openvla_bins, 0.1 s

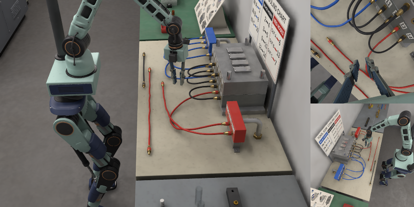R 109 -112 1706, 10 78 62, 91 18 -37, 24. Base. Camera 1095, -3 -79 -61

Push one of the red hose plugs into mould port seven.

118 116 143 129 113 119 45 128 128 128
